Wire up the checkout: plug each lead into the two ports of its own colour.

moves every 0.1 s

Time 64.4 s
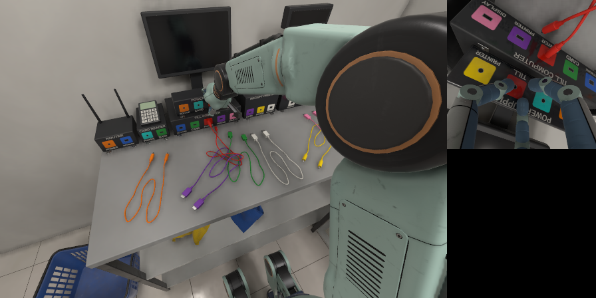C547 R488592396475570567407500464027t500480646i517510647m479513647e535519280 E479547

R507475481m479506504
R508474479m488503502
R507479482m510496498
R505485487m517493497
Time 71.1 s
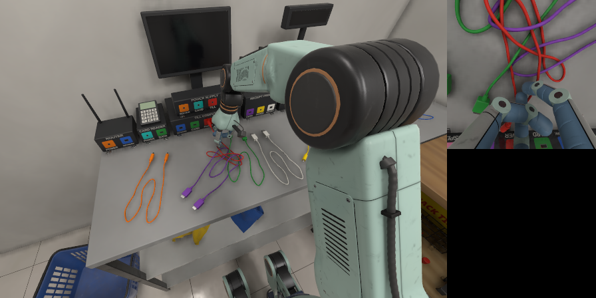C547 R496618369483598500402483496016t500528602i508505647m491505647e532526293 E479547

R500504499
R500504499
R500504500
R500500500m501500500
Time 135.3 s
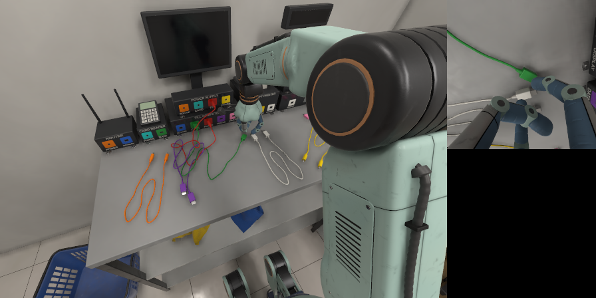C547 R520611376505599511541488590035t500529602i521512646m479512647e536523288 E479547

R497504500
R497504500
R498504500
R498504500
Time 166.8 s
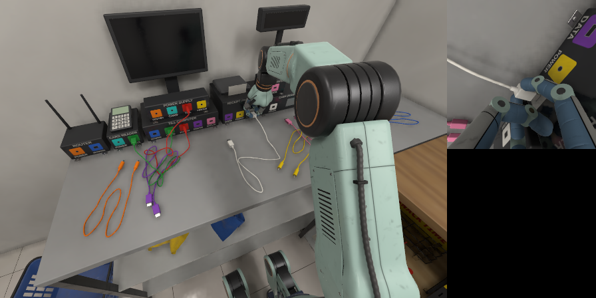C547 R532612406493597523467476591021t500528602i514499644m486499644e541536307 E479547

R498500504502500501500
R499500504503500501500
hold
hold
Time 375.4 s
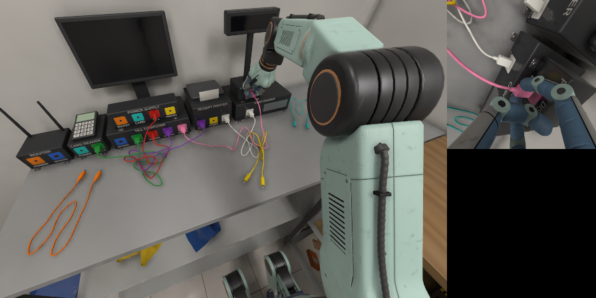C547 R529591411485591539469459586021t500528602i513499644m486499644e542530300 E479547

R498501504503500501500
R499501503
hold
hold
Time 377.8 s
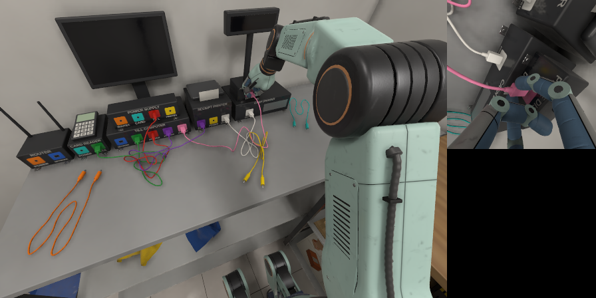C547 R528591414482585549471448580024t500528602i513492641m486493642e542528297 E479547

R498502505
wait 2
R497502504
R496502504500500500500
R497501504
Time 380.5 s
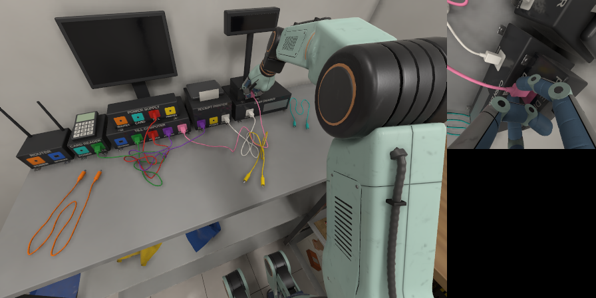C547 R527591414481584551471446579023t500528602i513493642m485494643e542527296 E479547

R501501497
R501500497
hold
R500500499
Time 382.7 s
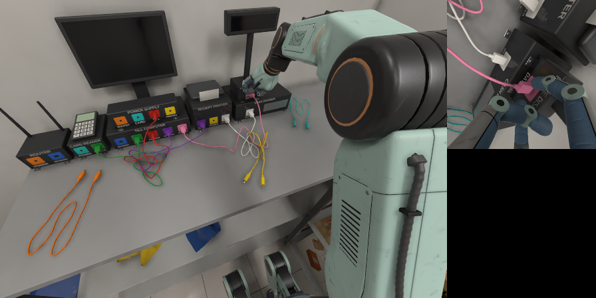C547 R529588407478585549466447577036t500528602i521512647m478512646e543523291 E479547

R509494462497474498500
R508500461496470498500
R507503461496468497500
R506504461496468496500
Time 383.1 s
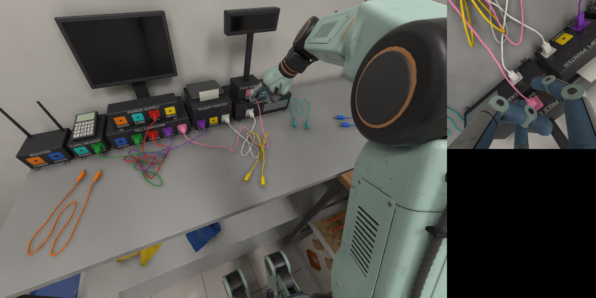C547 R532587392466587535439451562036t500528602i521512647m478512646e545519285 E479547

R505506460496468496500
R502506460497467496500
R500507461498468496500
R498508460498468495500
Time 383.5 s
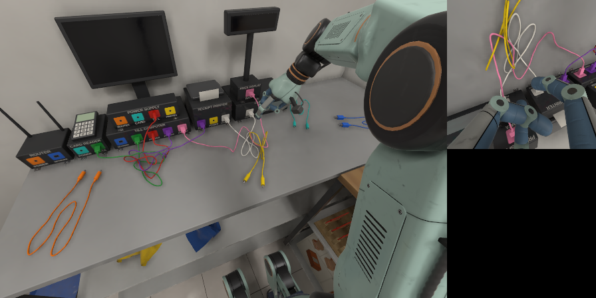C547 R533590373460591511412458523036t500528602i521512647m478512646e546518281 E479547

R495508460498467495500
R493508460499467495500
R492510461500468495500
R493510461501468495500
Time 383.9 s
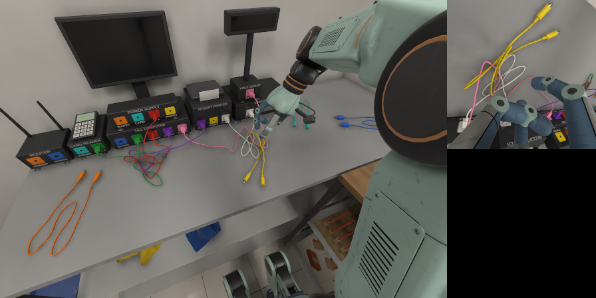C547 R531594355466594493409465479035t500528602i521512647m478512646e544515275 E479547

R494512461501468495500
R495514462502468495500
R497517463503468496500
R498519465503470496500
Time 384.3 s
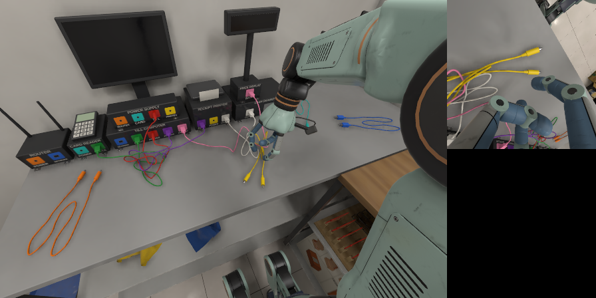C547 R529600338479596483427473437036t500528602i521512647m478512646e542512267 E479547

R499520473502476497500
R500520482501483498500
R500517490501490499500
R500511497501495500500
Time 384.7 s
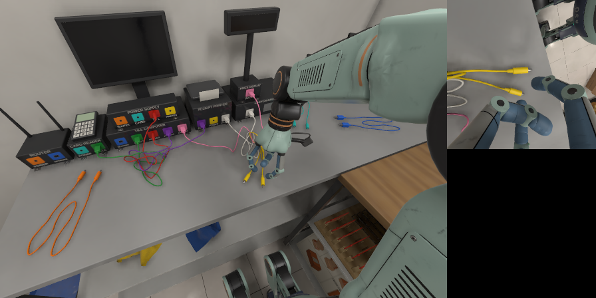C547 R529609329487597481446477419036t500528602i521512647m478512646e542511263 E479547

R500505500
hold
hold
hold
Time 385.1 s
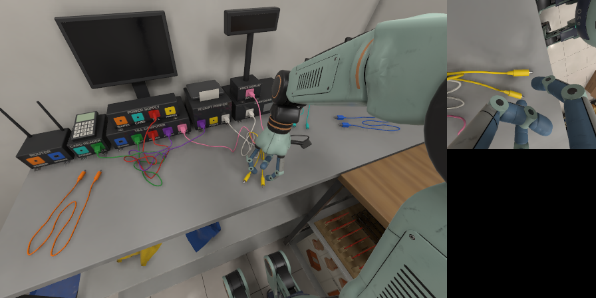C547 R529610329487597481448477418036t500528602i521512647m478512646e542511263 E479547

R499500500500497500500
R499500501500493500500
R498501501499488500500
R498501501500483500500
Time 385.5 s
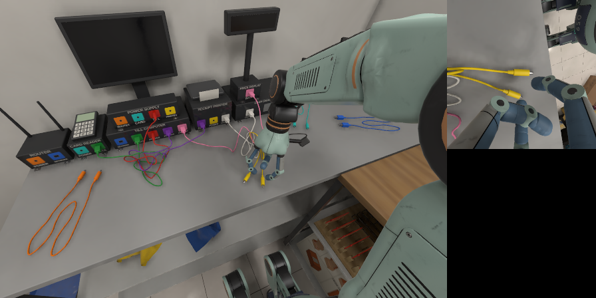C547 R528610329489597480456477413036t500528602i521512647m478512646e542512264 E479547

R498501501500482500500
R498500501500484500500
R498501501500489499500
R499501501500493500500
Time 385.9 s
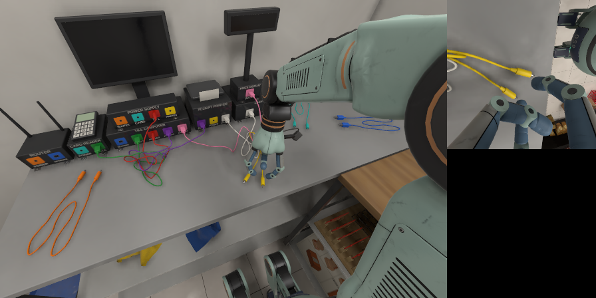C547 R528610330495597478477477405036t500528602i521512647m478512646e542512266 E479547

R500500500500497500500
hold
hold
hold
hold
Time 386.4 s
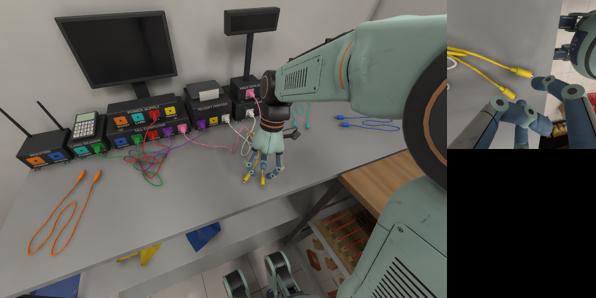C547 R528610330496597478480477405036t500528602i521512647m478512646e542512266 E479547

R501502501
R502504501
R502504501
R502504501
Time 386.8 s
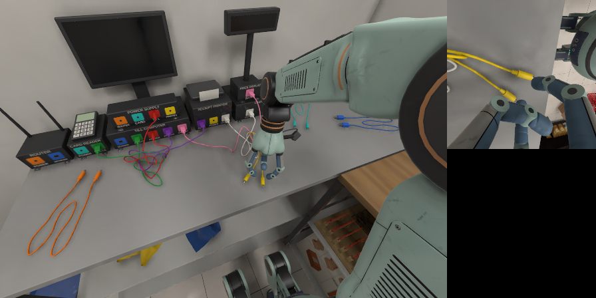C547 R528612330496597478480477405036t500528602i521512647m478512646e542512267 E479547

R502504501
R503504501500499500500
R503504501
R502504501
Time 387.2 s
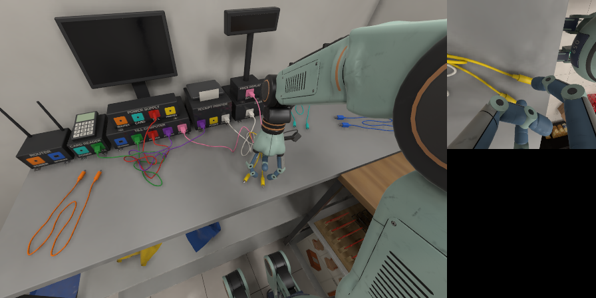C547 R529613331496597478480477405036t500528602i521512647m478512646e541513268 E479547

R502504501
R502504501
R502505501
R502505501
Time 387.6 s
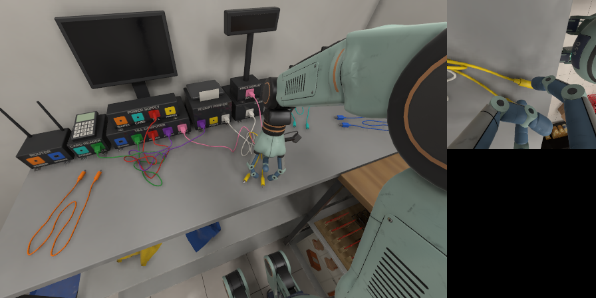C547 R530615331496597478480477405036t500528602i521512647m478512646e541513269 E479547

R502505501
R501505501
R500505500
R500505500
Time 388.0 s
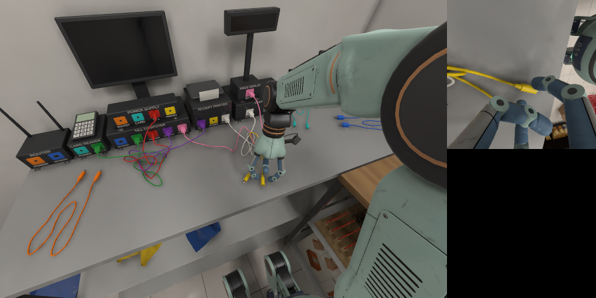C547 R531617331496597478480477405036t500528602i521512647m478512646e541514271 E479547

R500504500
R500504500
R500504500
R500504500
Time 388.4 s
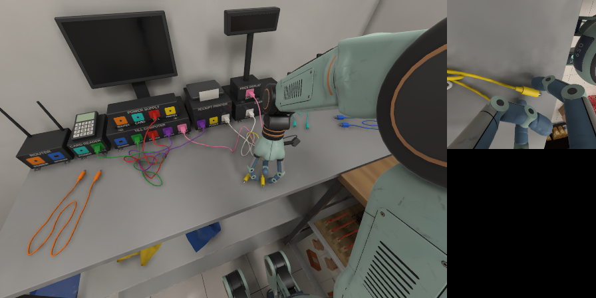C547 R531619331496597478480477405036t500528602i521512647m478512646e541514271 E479547

R500504500
R500504500
R500500500
Ri500501500m501500501
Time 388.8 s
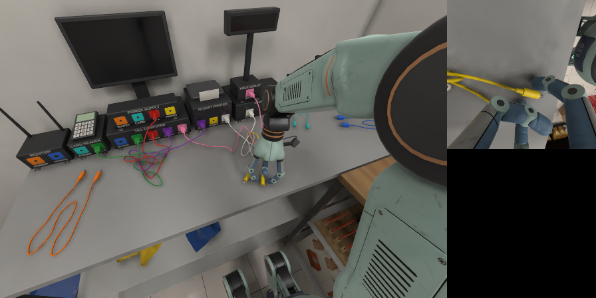C547 R531620332496597478480477405036t500528602i521512647m478512646e541514272 E479547

hold
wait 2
Rm500501500
Ri500499500m500501499
R500500500
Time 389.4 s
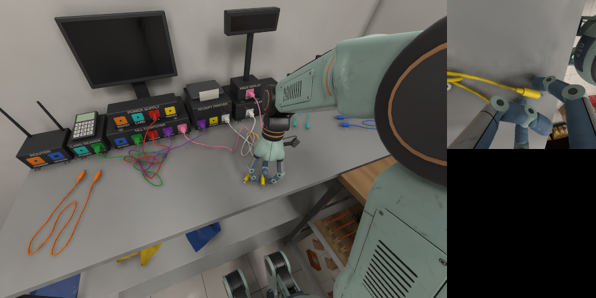C547 R531620332496597478480477405036t500528602i521513647m479512647e541514272 E479547

R500499500m500501499
hold
Rm500500501
hold
hold
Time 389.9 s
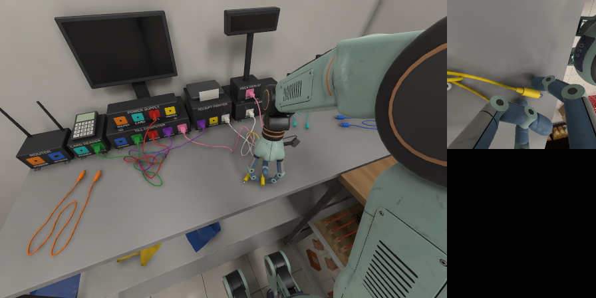C547 R531620332496597478480477405036t500528602i521512646m479513647e541514272 E479547

Ri487493500m512492500
Ri480489493m520487492
Ri479488491m521487491
Ri483490490m522487486
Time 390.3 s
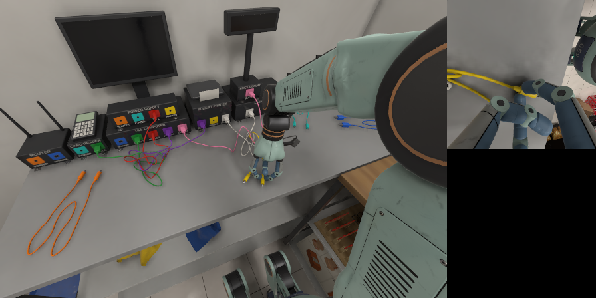C547 R531620332496597478480477405017t500528602i510502644m490502644e541514272 E479547

Ri477490483m524490482
Ri475492482m524493482
Ri475496484m523496484
Rm523498485
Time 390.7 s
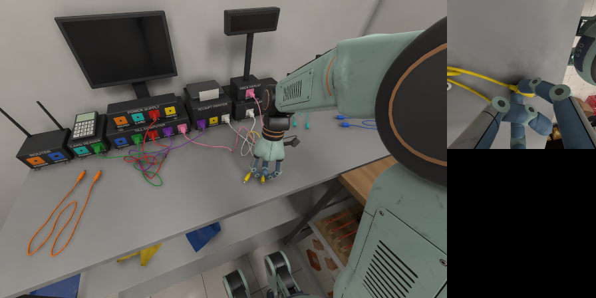C547 R531620332496597478480477405016t500528602i510498643m491497642e541514272 E479547

hold
hold
hold
R500493500
R499485501500502500500
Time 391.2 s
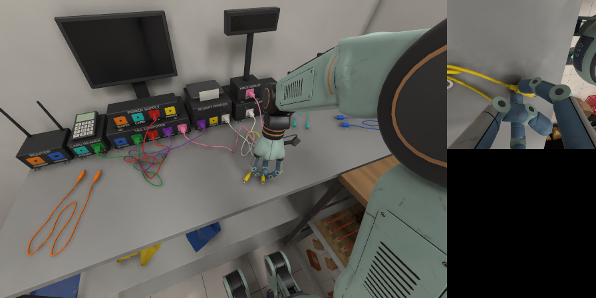C547 R531618332496597478480477405016t500528603i510498643m491497642e541514271 E479547

R496478505500511500500
R492476511500520500500
R490480515500526501500
R488486517500529501500
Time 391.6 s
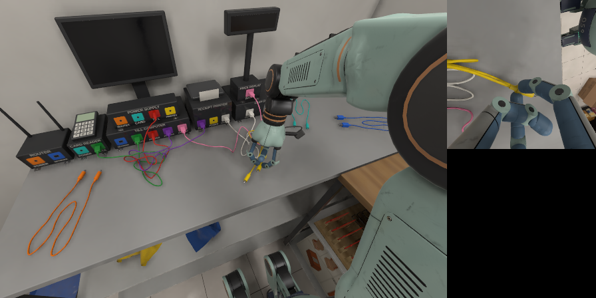C547 R527609336488597481452477415016t500528602i510498643m491497642e542513269 E479547

R486491518499531500500
R485493519499531500500
R485495520500531500500
R485497520500532501500
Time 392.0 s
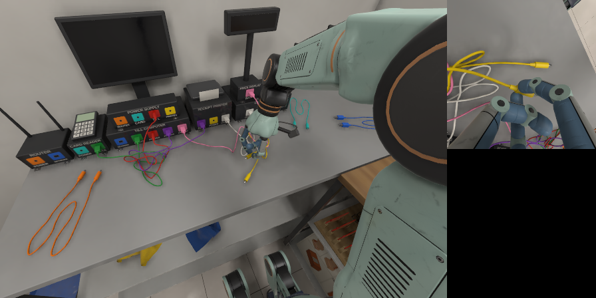C547 R520606345480597487419477447016t500528602i510498643m491497642e541514272 E479547

R485498519500531501500
R485498519500531500500
R484499520500532500500
R484500520500531501500
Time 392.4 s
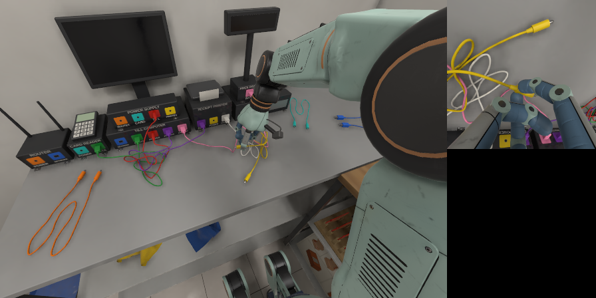C547 R513605354476597497404476489016t500528602i510498643m491497642e541515275 E479547

R485500520500531501500
R485501519501531500500
R484502519501531500500
R484502519500531500500
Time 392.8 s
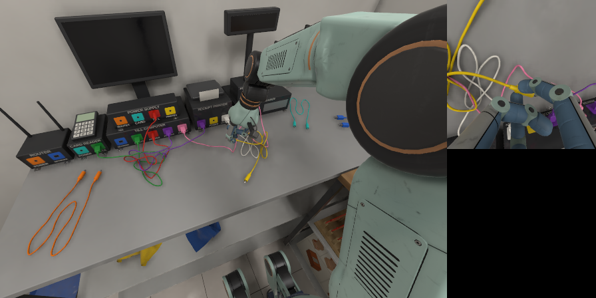C547 R507605362476597507407475528016t500528602i510498643m491497642e539516277 E479547

R484503520500532500500
R484504519501532501500
R484505519501532501500
R485506519500531500500
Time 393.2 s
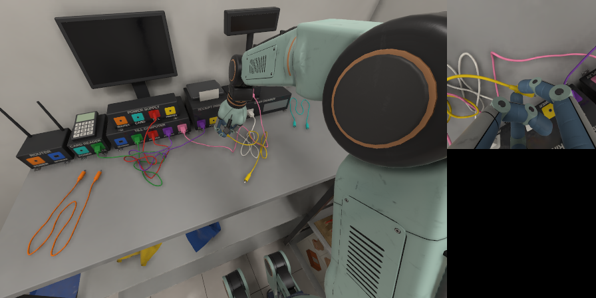C547 R500607372482597519434474571016t500528603i510498643m491497642e536519281 E479547

R485507520500531500500
R486507521501529500500
R487508524501523500500
R488509525501515500500
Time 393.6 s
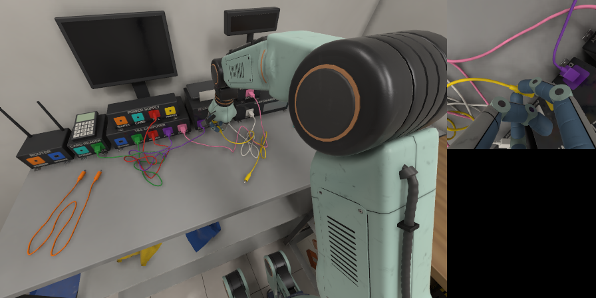C547 R494611381491597524465474590016t500528602i510498643m491497642e532524288 E479547

R492507520501507501500
R495504512
R498502506
R499501502500500500500
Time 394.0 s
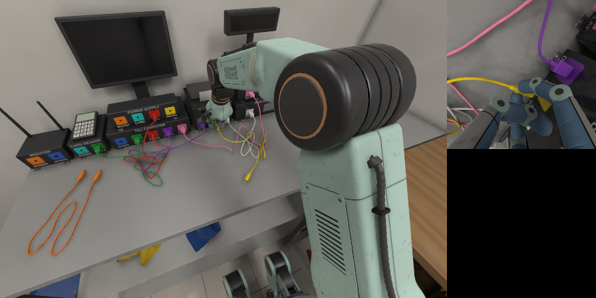C547 R492612386491596525469473591016t500528602i510498643m491497642e529528294 E479547

hold
hold
hold
hold
R498500505500499499500
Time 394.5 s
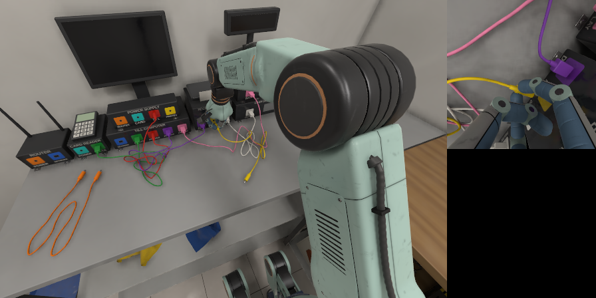C547 R492612386491596525469474591016t500528602i510498643m491497642e529528294 E479547

R497501509
R497501509500499500500
R498500507
R498500505
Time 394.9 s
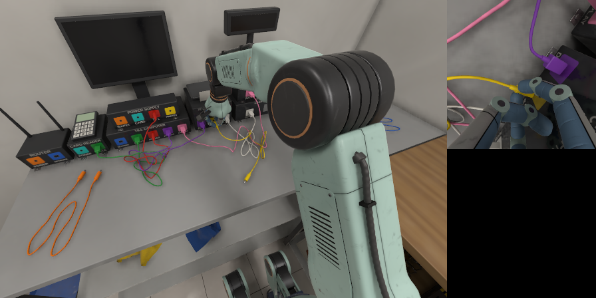C547 R491612390491597525468474591016t500528602i510498643m491497642e528530297 E479547

R498501504
R498500504
R498499504
R499499504
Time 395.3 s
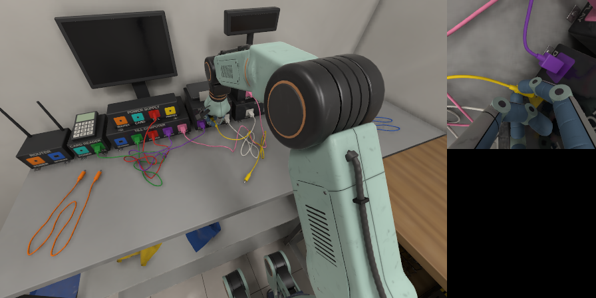C547 R490612392491597524468474591016t500528603i510497642m491497642e528532298 E479547

R499499504
R499500503501500500500
R499500503502500500500
Rt500499496
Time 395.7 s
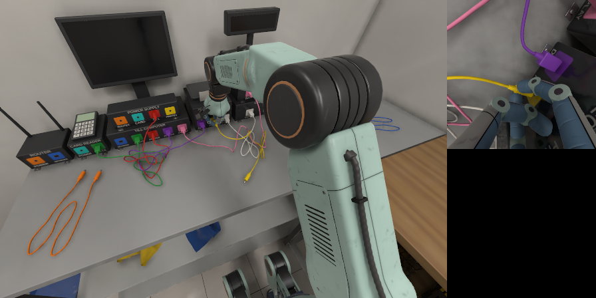C547 R490612393491596526468473591016t500528602i510496642m490496642e527532299 E479547

Rt500498493
Rt500498493
Rt500501501
Rt500502506
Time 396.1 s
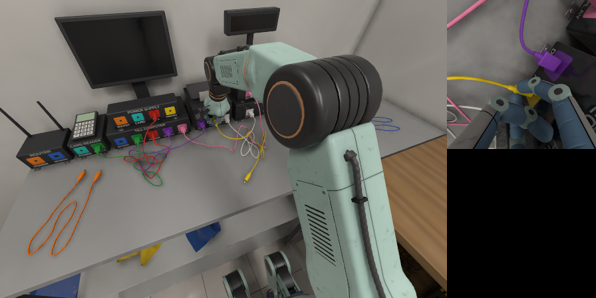C547 R490612393491596526468473591016t500527598i510496642m490496642e527532298 E479547

R499500502
R498499502501500501500
R498500503t500499498
R497500503t500497495
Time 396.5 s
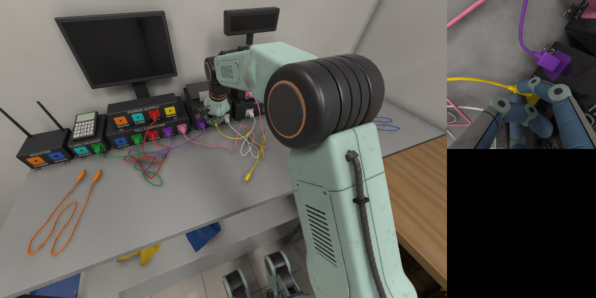C547 R490612393490596527468471590016t500528600i510496642m490496642e527532298 E479547

R498501503501500500500t500496496
R500501503t500497496m524501486
R501500503t500502503
R501499504t500504506
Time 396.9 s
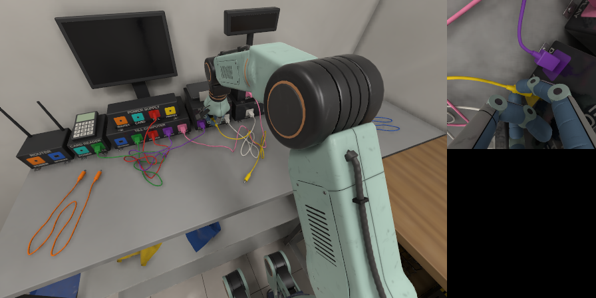C547 R490612393490596527468471590016t500526597i510495642m490495641e527532298 E479547

R500499503501500501500
R498500502503500501500
R498501502504500501500t500502506
R499501501505500502500t500502504
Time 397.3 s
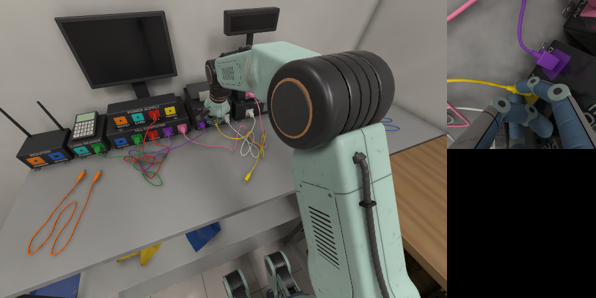C547 R490612393489594532468466588018t500528601i510495642m490495641e528530297 E479547

R500500500505500502500t500500498
R500500500504500502500t500497495
R500500500503500501500t500498496
Rt500500502
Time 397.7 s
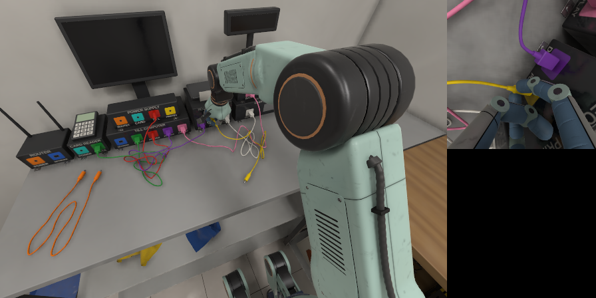C547 R490612393487592537469461587016t500527598i510495642m490495642e529528294 E479547

R499499500
hold
Rt500501502i498503499m502503499
Ri513507499m487507499
